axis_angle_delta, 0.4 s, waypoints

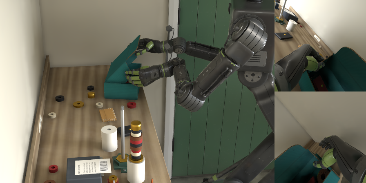R 534 -272 145, 80 54 -28, 58 -81 10, 63, tips 15 8 125, 21 86 126, 4 86 126, -12 85 122, -28 89 109. L 516 -34 129, 94 -27 -22, -28 -96 -1, 0, tips 16 -36 125, 21 -51 126, 4 -51 126, -12 -49 121, -27 -49 109. Base. Camera 180 1706 933, 15 -88 -45, -99 -17 0

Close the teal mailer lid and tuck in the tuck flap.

right position: -0.3 -0.4 3.8; rotation: -0.87 0.41 0.28 18.3; gripper: 6.5; thumb: 0.0 0.0 0.0; index: 0.0 0.0 0.0; middle: 0.0 0.0 0.0; ring: 0.0 0.3 0.0; little: 0.0 0.0 0.0
left position: 0.1 0.0 -0.2; rotation: 0.61 0.60 -0.52 0.4; thumb: -0.1 -1.2 -0.4; index: 0.0 0.3 -0.1; middle: 0.0 0.2 -0.1; ring: 0.0 0.0 0.0; little: 0.0 -0.1 0.0
base: 0.0 0.0 0.0
